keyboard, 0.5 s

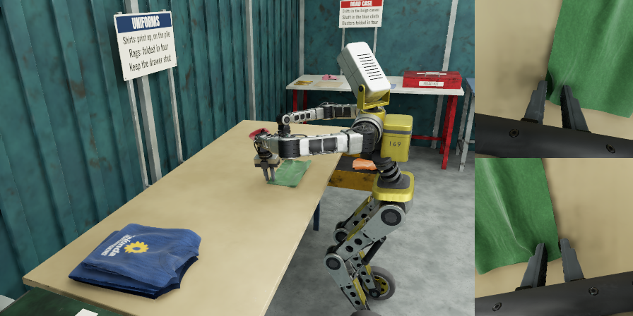R 222 778 1908, 4 98 -17, -91 11 40, 20. L 118 779 1660, 15 98 8, 91 -11 -39, 20. Base. Camera 1620, -2 37 93, 100 5 0

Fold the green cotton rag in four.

R> a14 r19 w12 z12 L> a23 r17 w1 z9
